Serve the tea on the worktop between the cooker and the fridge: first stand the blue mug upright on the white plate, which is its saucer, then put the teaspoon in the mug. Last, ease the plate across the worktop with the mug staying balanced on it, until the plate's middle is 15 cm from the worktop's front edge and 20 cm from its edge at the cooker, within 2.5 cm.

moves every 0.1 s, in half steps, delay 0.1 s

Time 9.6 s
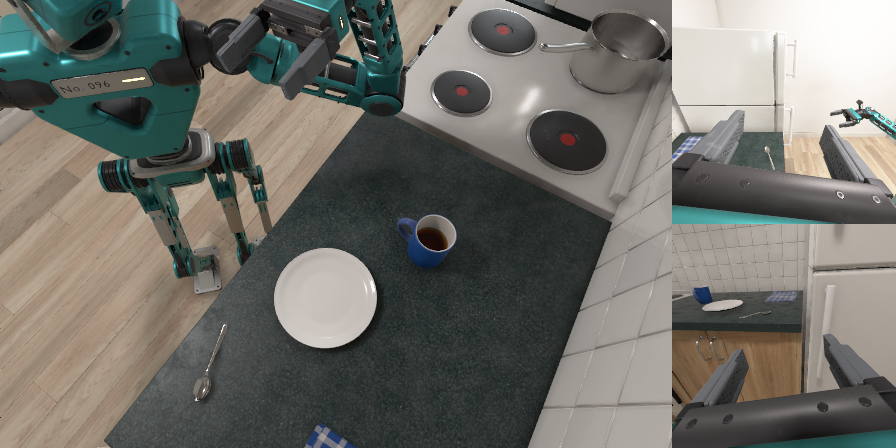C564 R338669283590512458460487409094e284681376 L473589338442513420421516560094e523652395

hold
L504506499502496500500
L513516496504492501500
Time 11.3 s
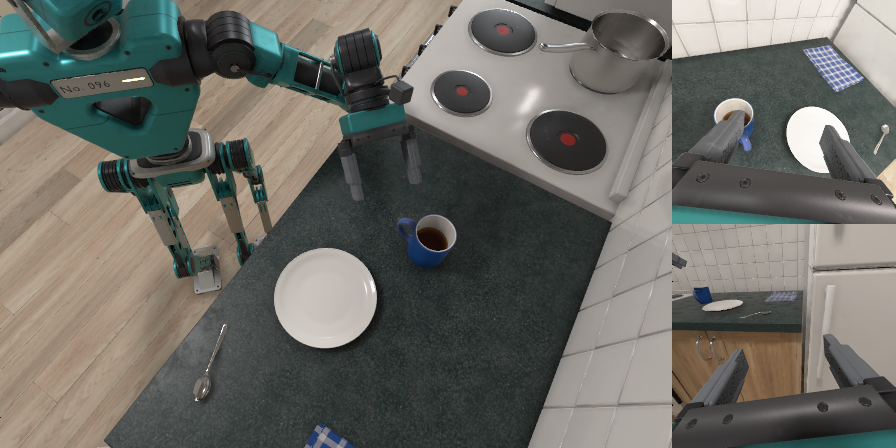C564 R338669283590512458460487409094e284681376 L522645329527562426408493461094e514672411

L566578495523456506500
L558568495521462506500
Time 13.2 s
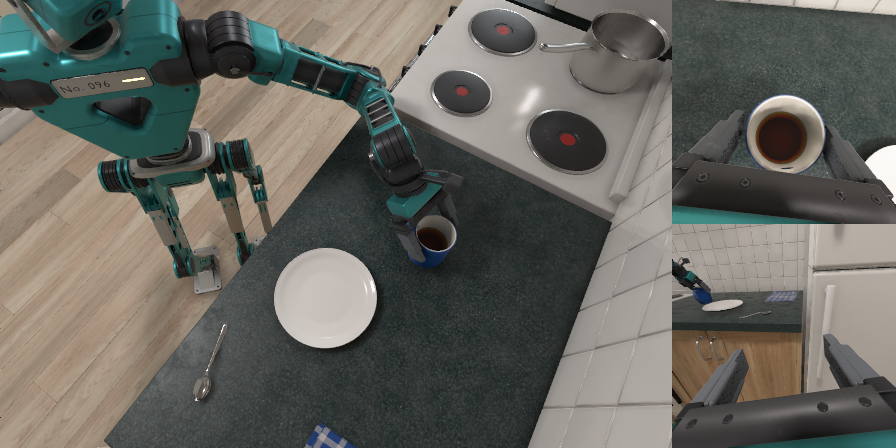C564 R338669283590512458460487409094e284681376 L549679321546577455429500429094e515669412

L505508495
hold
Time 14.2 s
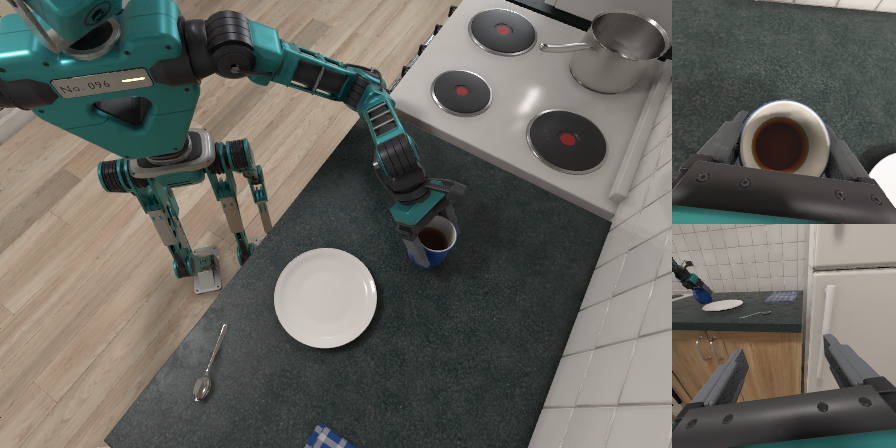C564 R338669283590512458460487409094e284681376 L550681320545577455429500429084e515669412

hold
hold
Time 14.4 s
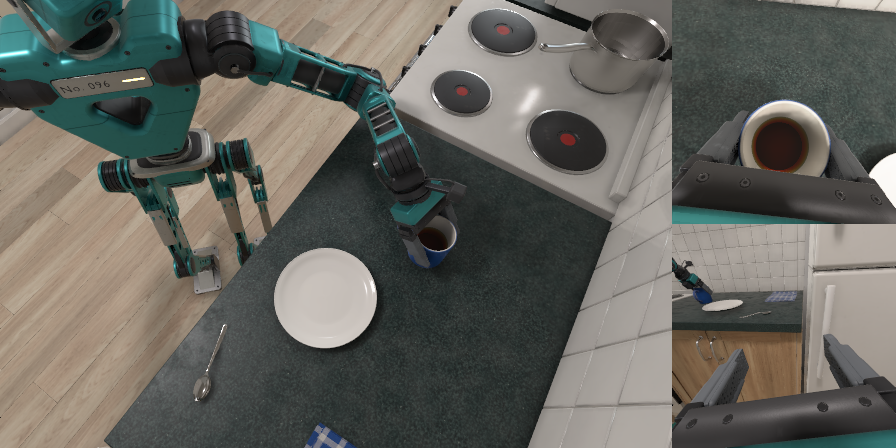C564 R338669283590512458460487409094e284681376 L550681320545577455429500429084e515669412

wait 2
L500494500
L498486500
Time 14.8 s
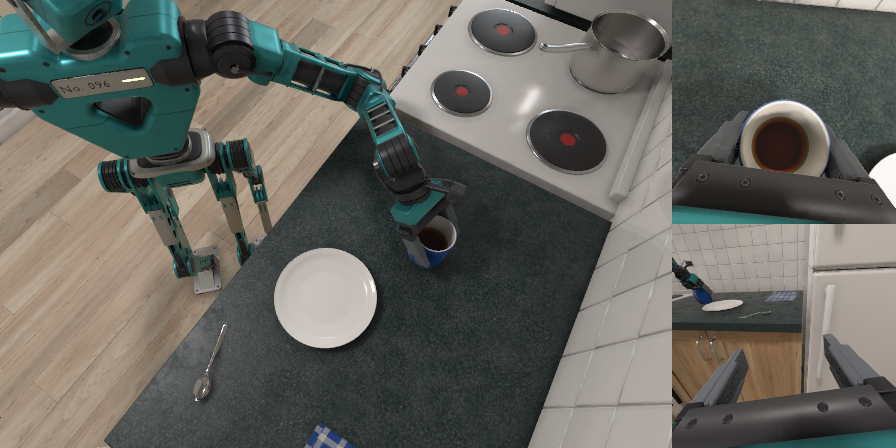C564 R338669283590512458460487409094e284681376 L550681320545577455429500429084e515669411

L492472497
L487462494
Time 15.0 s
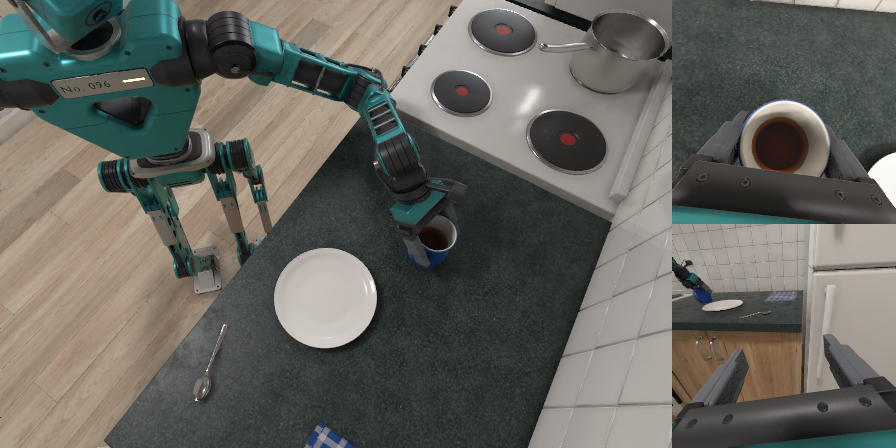C564 R338669282590512458460487409094e284681376 L550680320545577455429500429084e515669411

L477456490500506500500
L470458485500514500500
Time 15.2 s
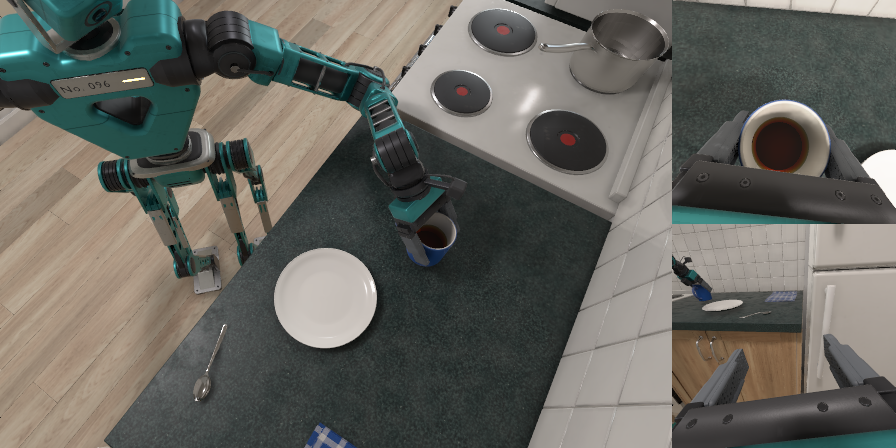C564 R338669282590512458460487409094e284681376 L547674319544577454428500430084e517666409

L459468481500520500500
L449480475500526500500
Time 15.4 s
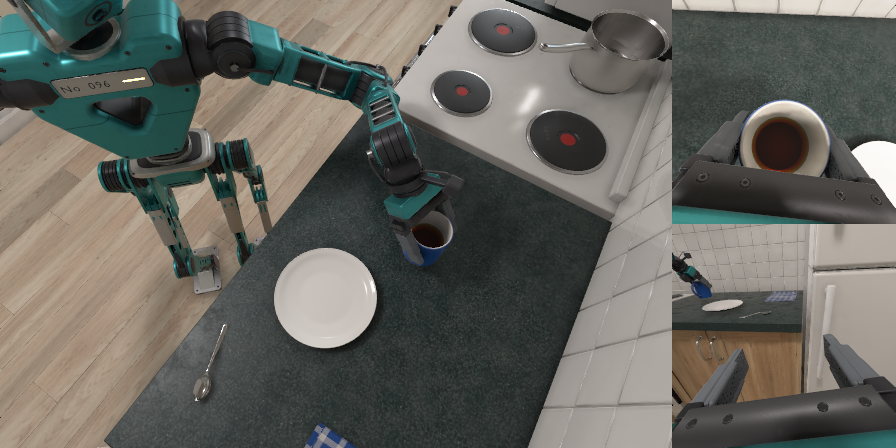C564 R338669283590512458460487409094e284681376 L544671317542577452425500434084e518665409

L444488472498530500500
L440494472498534500500
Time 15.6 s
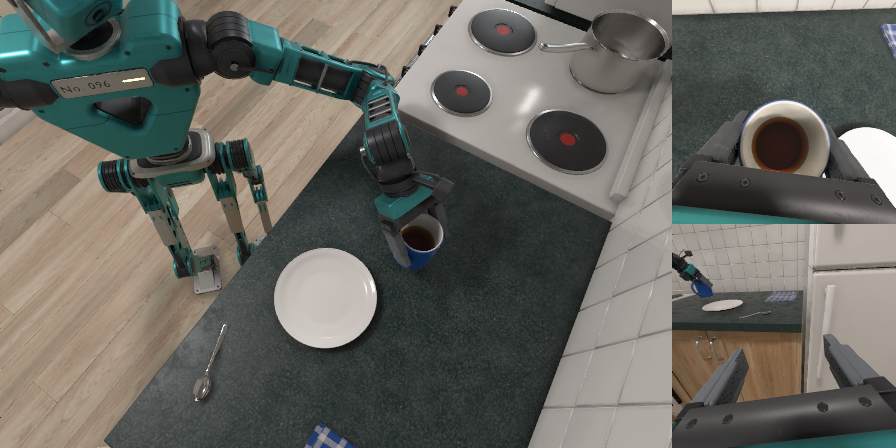C564 R338669282590512458460487409094e284681376 L537670314535577446417500445084e519663407

L436498471500536500500
L436498471500536500500
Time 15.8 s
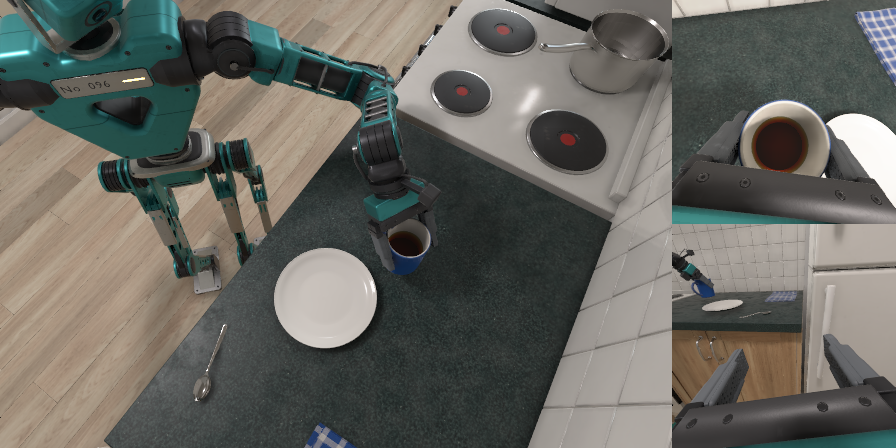C564 R338669283590512458460487409094e284681376 L530670310527577442410500457084e519663407

L434496471500536500500
L434496471500536500500
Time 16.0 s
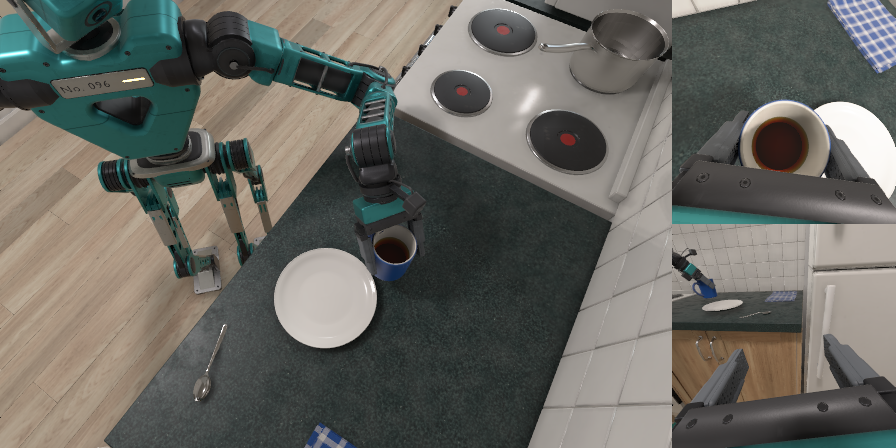C564 R338669282590512458460487409094e284681376 L524670308521577440406500466084e519663406

L436498471500536500500
L438498473500536500500
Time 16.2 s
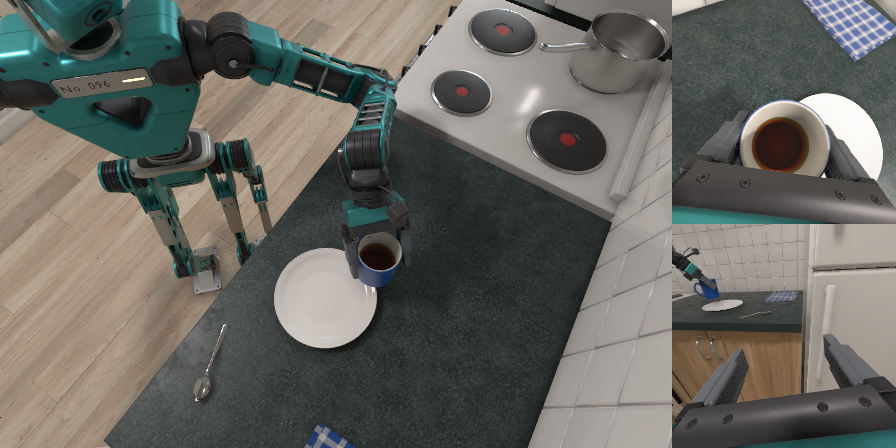C564 R338669282590512458460487409094e284681376 L517670305513577437402500480084e520662404

L438498473500534502500e495512469
L438500473500530502500e493514466
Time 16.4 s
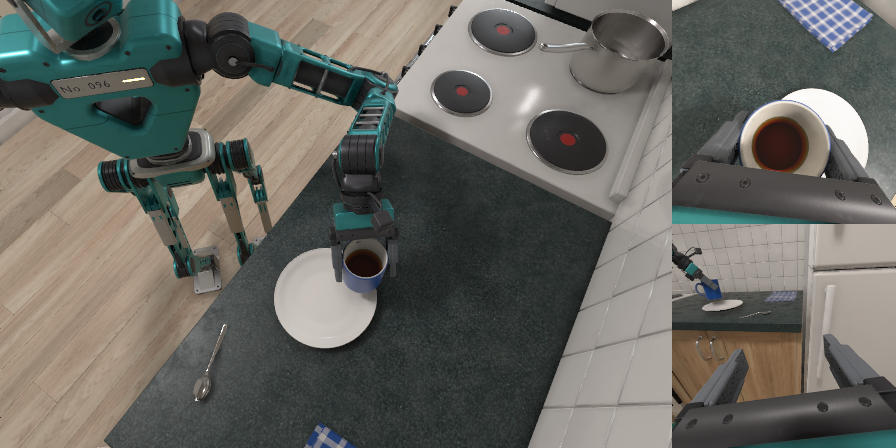C564 R338669283590512458460487409094e284681376 L508670301502577436400500496084e519663399

L441506474500524500500
L447508479498518500500
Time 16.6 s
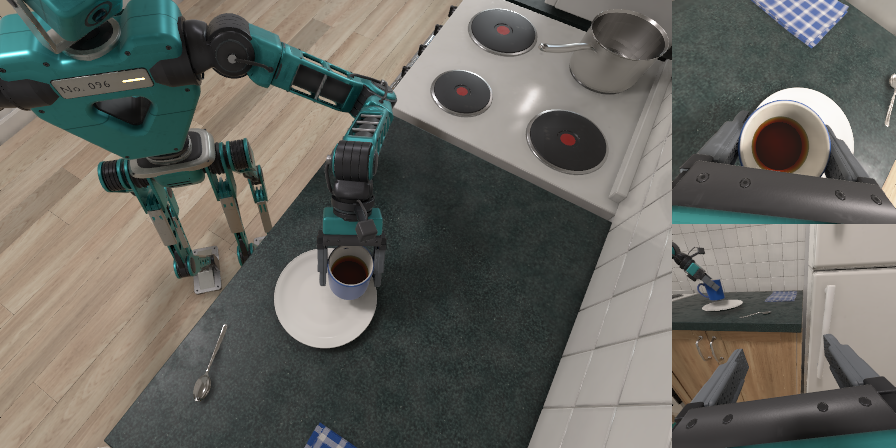C564 R338669282590512458460487409094e284681376 L502671298496577436400500506084e519664396

L456512483498512500500
L468512487500506500500
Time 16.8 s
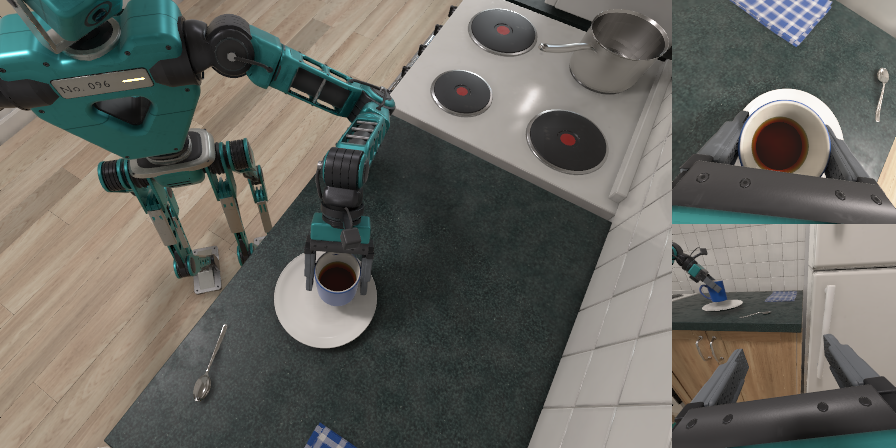C564 R338669282590512458460487409094e284681376 L498672296493577436400500510084e518665394

L479508490
L488504496
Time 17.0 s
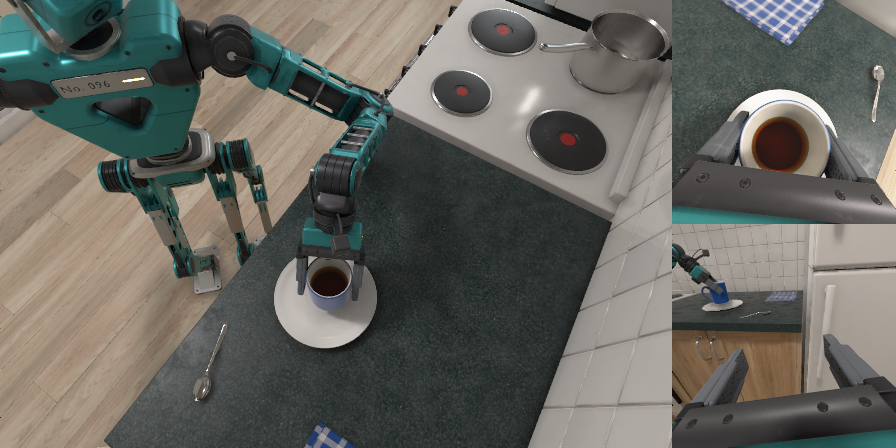C564 R338669282590512458460487409094e284681376 L495673295492577436401500512084e517667392

L494500499
L498498500
